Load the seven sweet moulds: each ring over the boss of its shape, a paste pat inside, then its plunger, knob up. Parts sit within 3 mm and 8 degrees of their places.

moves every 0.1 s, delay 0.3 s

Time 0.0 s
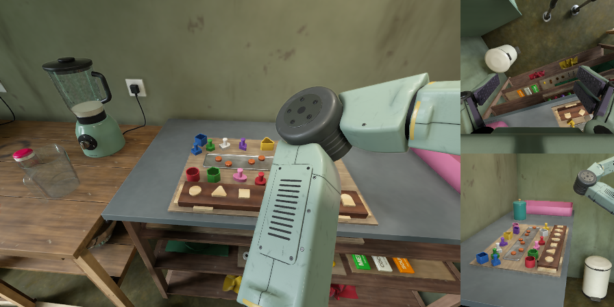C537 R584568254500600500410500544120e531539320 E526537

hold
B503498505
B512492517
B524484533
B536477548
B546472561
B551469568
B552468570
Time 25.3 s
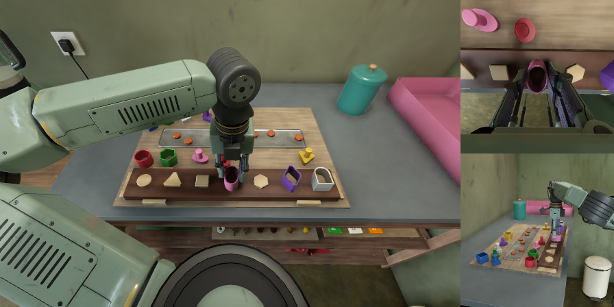C550 R499601322500600500600500500042e419546280 E500550

R500489500
R498482503500501500500
R493479507
R485483516500503500503
R476492527500505500500
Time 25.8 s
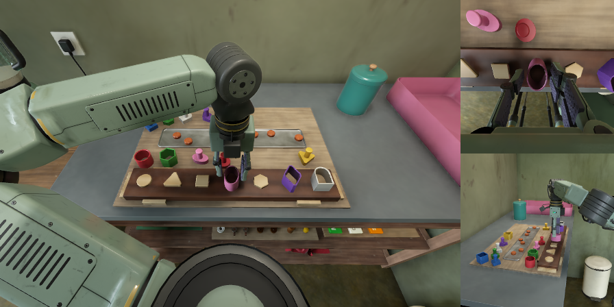C550 R499597322500600500600500499046e419545280 E500550

R469500536500507500500
R464503541500508500500
R462502542500508501500
R462502542500508501500
R462503543501509501500e503497505
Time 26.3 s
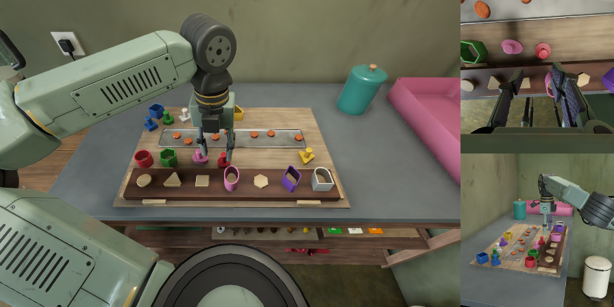C550 R488593335500600500600500492049e418547279 E500550

R461503543501509500500e504494505
R460501544501509501500
R462502544501508501500
R462503544501508501500
R461502543501508501500
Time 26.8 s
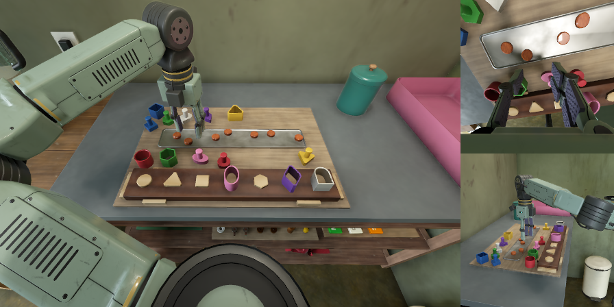C550 R468594357501600499597499477049e418550282 E500550

R461502544501509500500
R463503543501509500500
R463504543501508501500
R465506540501507502500
R471509533502506501500
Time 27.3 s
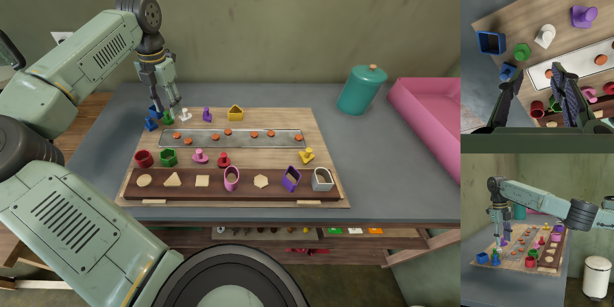C550 R446595381501600499592498461049e425554296 E500550

R480513523502505501500
R489512513
hold
hold
hold
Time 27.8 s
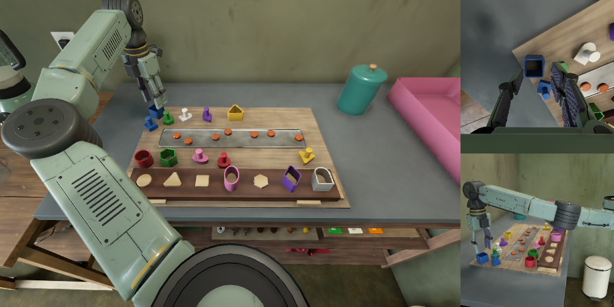C550 R433600395500600499588499453049e432557307 E500550

hold
R500505500
R501510500
R500514499
R500514500
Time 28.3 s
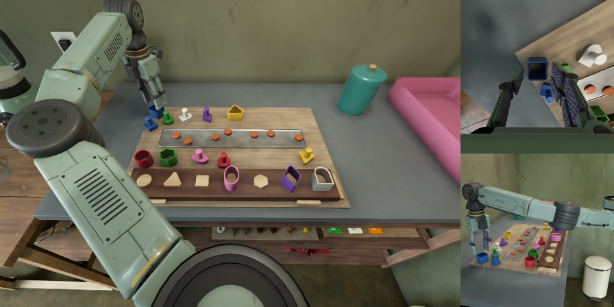C550 R433601395500600500588500452049e431557307 E500550

R500510500
R500506500
hold
hold
R500500500500500500489
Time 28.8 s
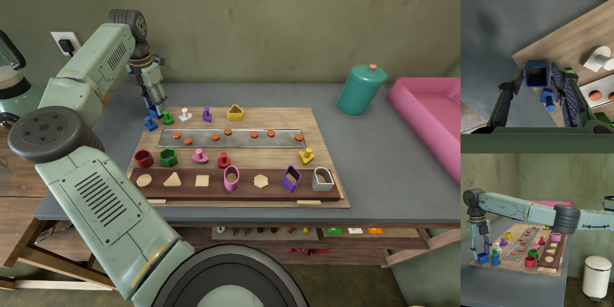C550 R434606395500600500588500452049e430560306 E500550

hold
hold
hold
R500499500
R500492500
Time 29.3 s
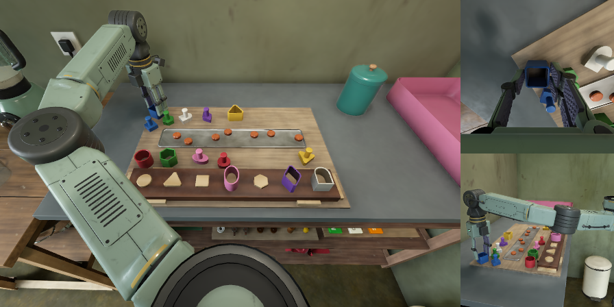C550 R434607395500600500588500452040e430560306 E500550

R500483500500500500497
R500473500
R501469499
R504472494
R509481488500498500500
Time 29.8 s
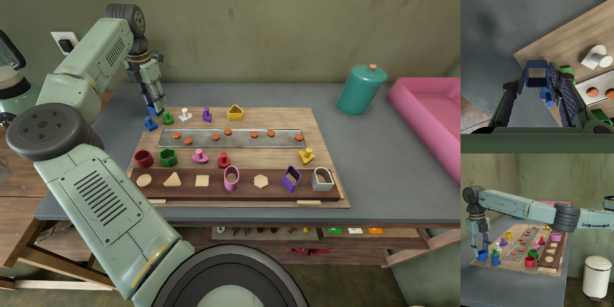C550 R433600395500600500588500453040e431557306 E500550

R515491475499495500500
R522497464499493500500
R528499455500492500500
R531500451500491499500
R531500451499490499500
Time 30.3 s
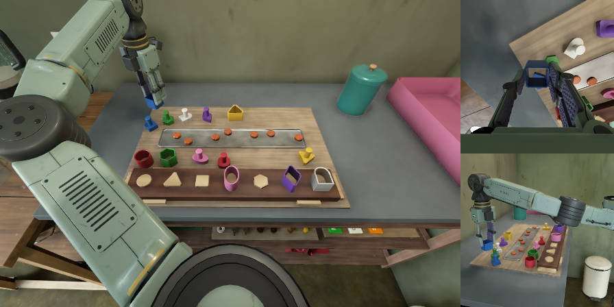C550 R439592386499600500591501458040e427552299 E500550

R532500450499490499500
R532500451499491499500
R532500449499491499500e489498471
R532500449499490499500
R532500450499490499500
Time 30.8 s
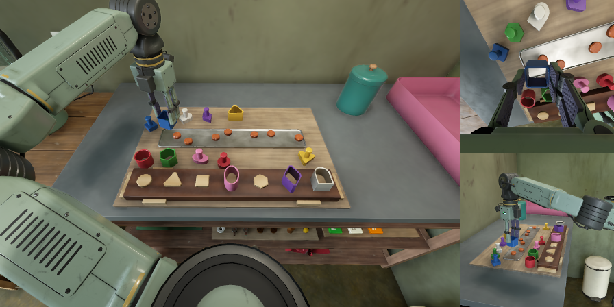C550 R455592361499600501596501473040e418549281 E500550

R532500451499491499500
R531501451499491499500
R530505453499491499500
R527510458499492499500
R520514469499494499500
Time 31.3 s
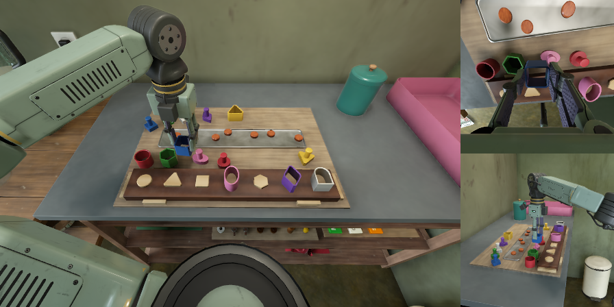C550 R472592335499600501599501489040e415547266 E500550

R513514480499496499500
R506510491
hold
hold
hold
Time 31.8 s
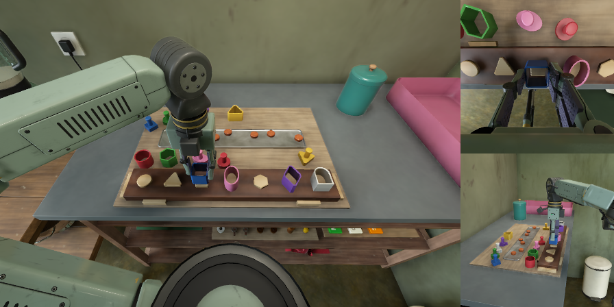C550 R480598321499600500600501499040e414546261 E500550

R500502500
R500505500
R500507500
R500507500
R500505500
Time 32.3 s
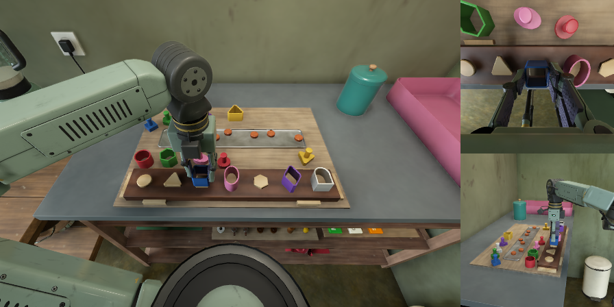C550 R481599321500600500600500499040e414546261 E500550

R500503500
hold
hold
hold
R500500500500500500509
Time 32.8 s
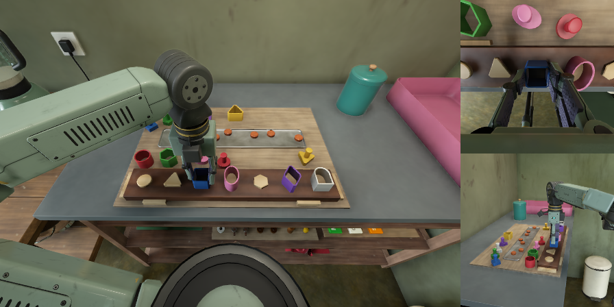C550 R480601321500600500600500499040e413547261 E500550

hold
hold
hold
hold
hold
R500496500
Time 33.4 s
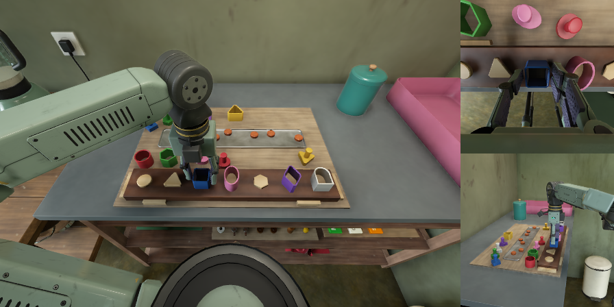C550 R480601321500600500600500499049e413547261 E500550

R500489500
R497482502500499500500
R492480504500498500500
R481485508500497500504
R469496514500495500500
R459503519500493500500
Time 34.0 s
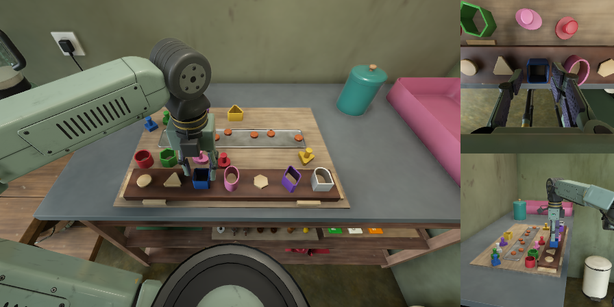C550 R479595322500600500600500500049e414545260 E500550

R454507521500492500500
R451507522500491500500
R449507523500491501500
R452507522500492501500
R455507520501492501500
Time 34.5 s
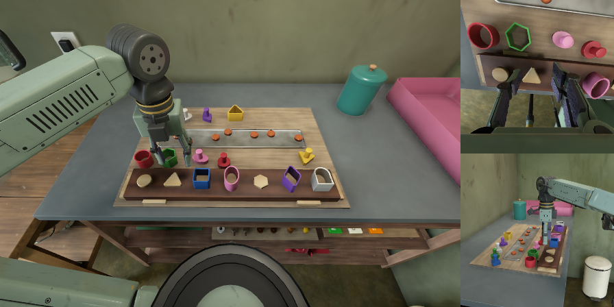C550 R459595331501600500599499512053e412549255 E500550

R463508517501494501500
R476509511500496501500
R487508507
R495504503501499501500
hold
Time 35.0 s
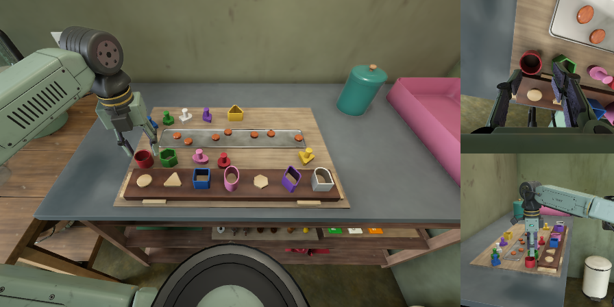C550 R439599340501600500597500523053e411552255 E500550

hold
R500505500500500500500
R500511500
R500514500
R500513500
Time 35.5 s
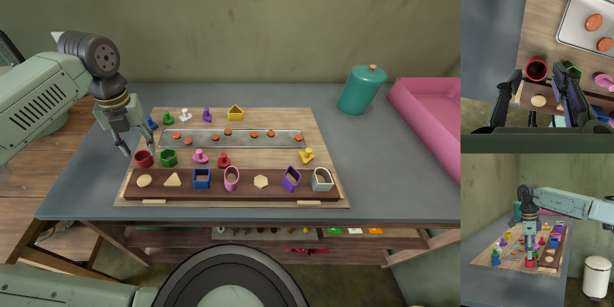C550 R437601341500600500597500525053e411553255 E500550

R500510500
R500506500
R500502500
hold
R500500500500500500489
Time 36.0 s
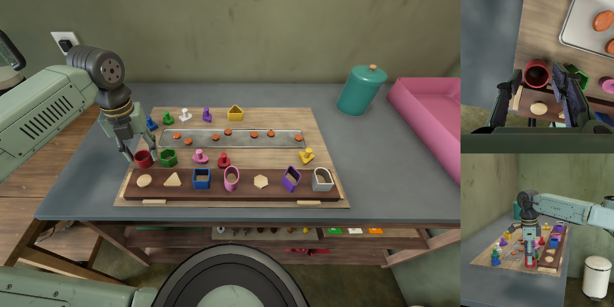C550 R437607341500600500597500525053e410556255 E500550

hold
hold
hold
R500499500500500500497
R500492500
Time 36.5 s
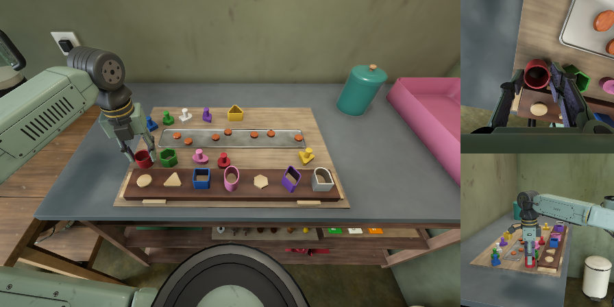C550 R437607341500600500597500525044e410556255 E500550

R501484498
R503475491e502492495
R506473482
R511478467
R514490457
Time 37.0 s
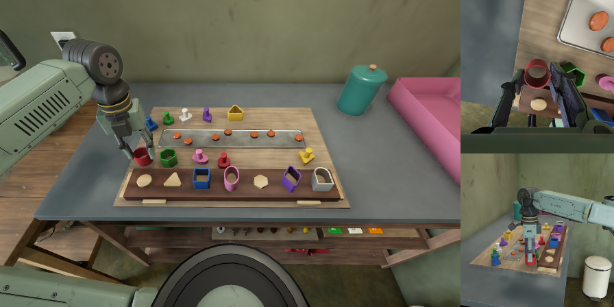C550 R437601340500600500597500525043e411553254 E500550

R512502460
R509509472
R505509487
hold
R500501499
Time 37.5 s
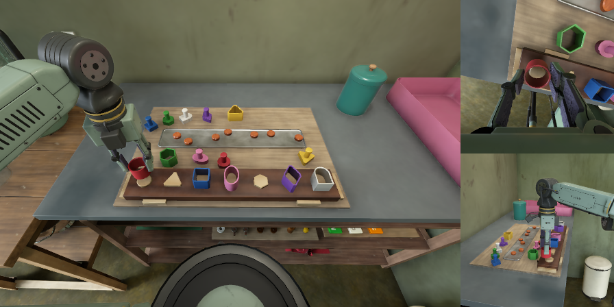C550 R443597322499600501597500525043e411553239 E500550

hold
hold
R500502500
R499505500
R499507500
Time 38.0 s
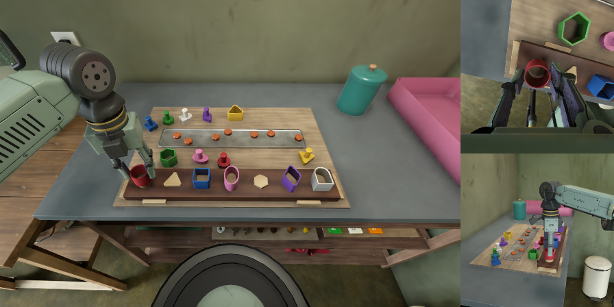C550 R443598321500600500597500525043e411553238 E500550

R499507500
R500505500
R500503500
hold
hold
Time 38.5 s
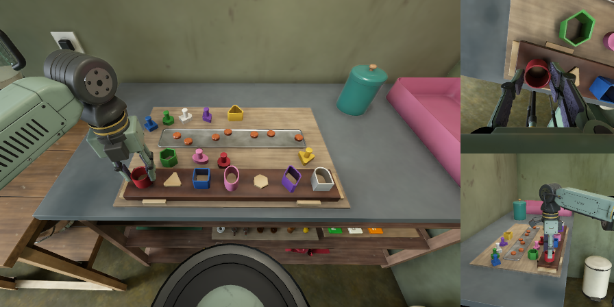C550 R443601321500600500597500525043e411554238 E500550

R500500500500500500509
hold
hold
hold
R500499501
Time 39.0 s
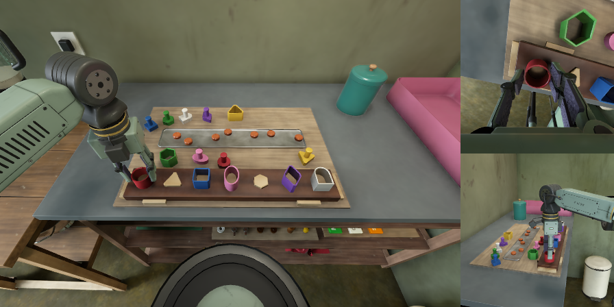C550 R443601321500600500597500525047e411555238 E500550

R500494501
R501488501
R503486505
R506487511
R512489522
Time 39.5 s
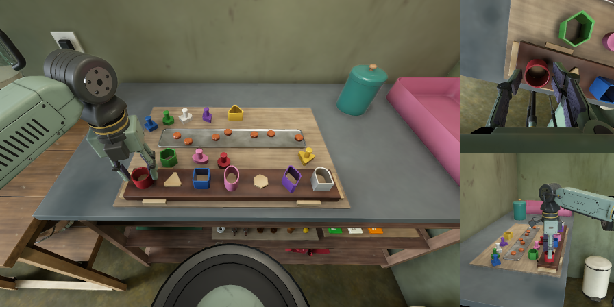C550 R443598321500600500597500525053e411553238 E500550

R517493532
R520503537
R519512536
R515516528500501500500
R510515517
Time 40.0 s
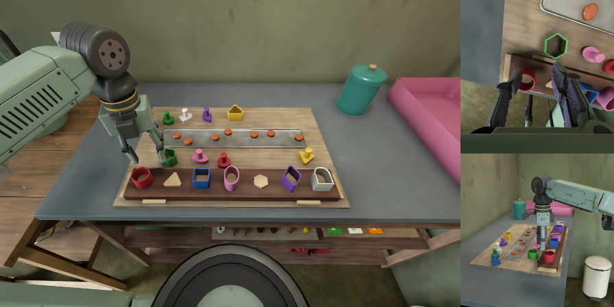C550 R449594332500600500597500525053e412549248 E500550

R505510508
hold
hold
hold
R499505500
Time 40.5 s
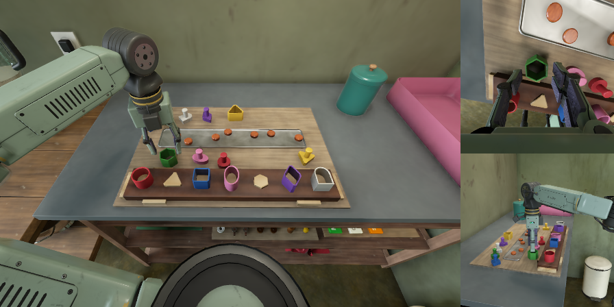C550 R455600342500600499597500524053e413549263 E500550

R499511500
R500514500
R500513500
R500509500
R500506500
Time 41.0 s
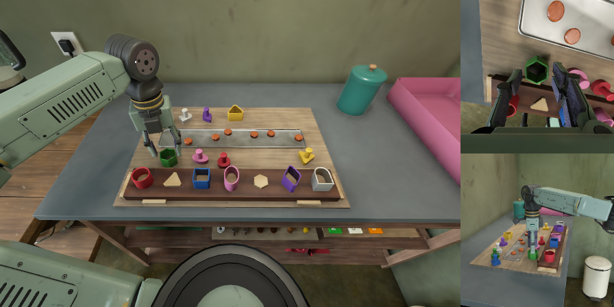C550 R454604342500600499597500524053e412551263 E500550

hold
hold
R500500500500500500488
hold
hold
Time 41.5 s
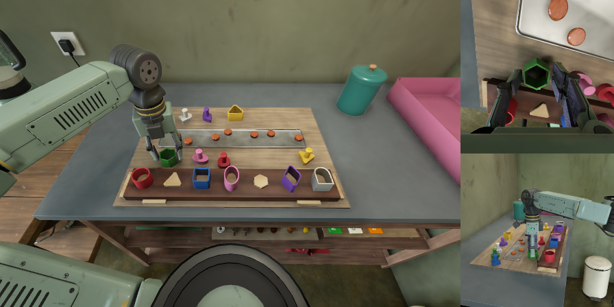C550 R454607342500600499597500524053e412552263 E500550

hold
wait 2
R500498500500500500497
R500492500
R501483499
R506473497
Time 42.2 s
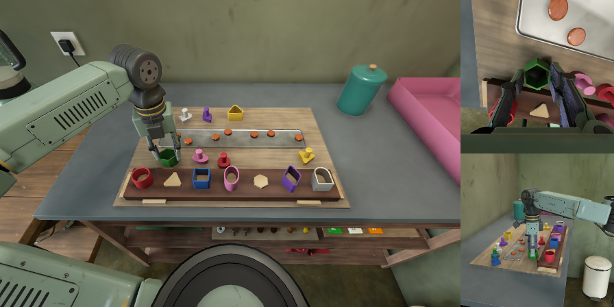C550 R454607342500600499597500524043e412552263 E500550

R513466495500501500500
R527468492500503500500
R539474488500505500500
R548485484500506500500
R551493483500506500500
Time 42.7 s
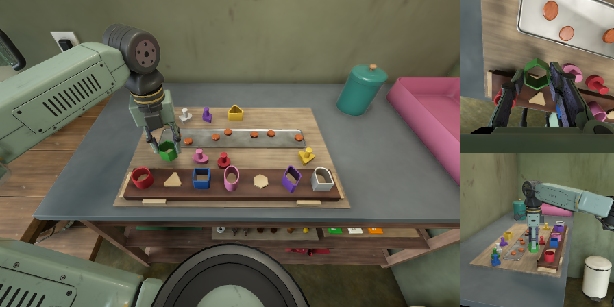C550 R458595341500600500597500523043e414545263 E500550

R553497482500506499500
R554497482499506499500e510492524
R554497481499506499500e510503535
R554497482500506500500e513502539
R554499482500506500500e516503543
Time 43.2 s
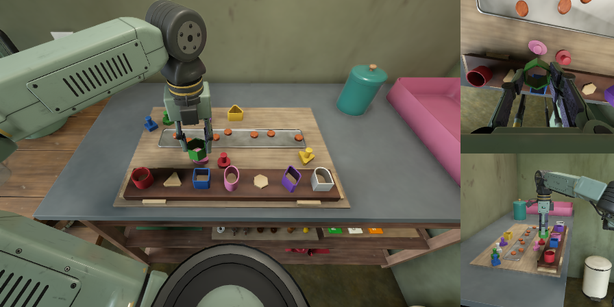C550 R483589332500600500599500513043e419538271 E500550

R552502483499506499500e520503544
R544512486499505499500e519503537
R533521489500504499500e515510532
R520524493e508520526
R510521497e502520517
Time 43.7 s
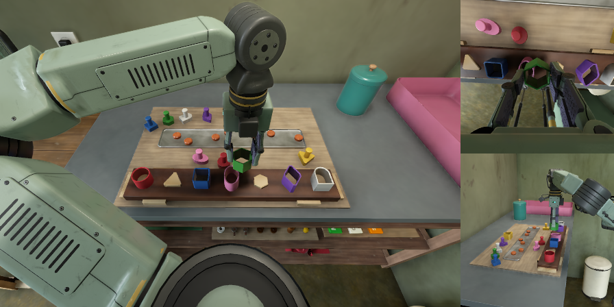C550 R510588323499600500600501502043e428539292 E500550

R503513499
hold
hold
hold
R500503501500501500500
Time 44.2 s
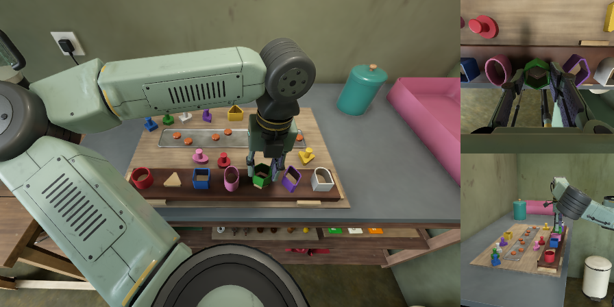C550 R518598320500600500600500500043e430545300 E500550

R500505501
R500507500
R500507500
R500505500
R500503500
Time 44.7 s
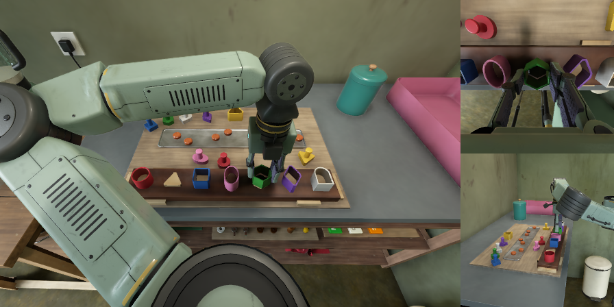C550 R518599321500600500600500499043e430546300 E500550

hold
hold
hold
R500500500500500500509
hold
hold
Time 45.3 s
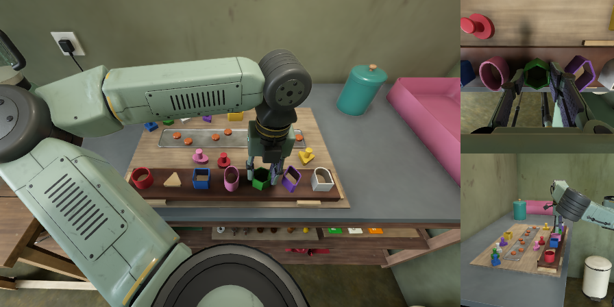C550 R518601321500600500600500499043e430547300 E500550

hold
R500496500
R500489500
R499482504500499500500
R498479509500498500500
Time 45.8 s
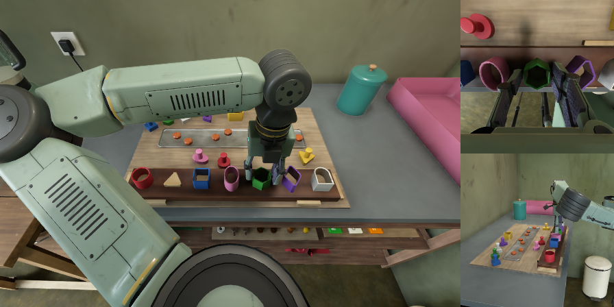C550 R518601320500600500600500499052e430546300 E500550

R495485520500495500505
R492494533500492500500
R490502545500489500500
R489505550500488500500
R488505555500487500500e508505513
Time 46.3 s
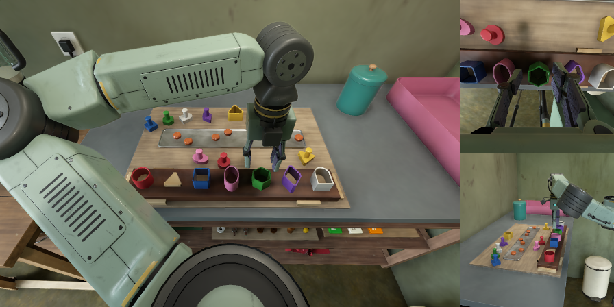C550 R516593326500600500600500504054e431544299 E500550

R487505555501487500500e510506515
R488505555501488501500
R487505555501487501500
R488505554501487500500
R487505555501487500500
